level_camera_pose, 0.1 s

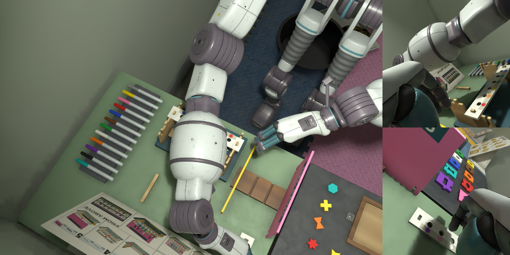R 91 1107 56, -6 99 -14, 87 -2 -49, 29, tips 24 24 133, 24 92 135, 8 55 93. L 212 996 353, -44 90 -8, 82 43 37, 40, tips 21 -28 153, 30 -88 155, 6 -88 154. Camera 1147, -1 93 37, 100 1 0
R523777264494599486587498451029t500500500i500500500m500500500 L553749338456590492582543537040t500500500i500500500m500500500

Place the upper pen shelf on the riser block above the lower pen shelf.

R523782263493599487588500453029 Lt500501500
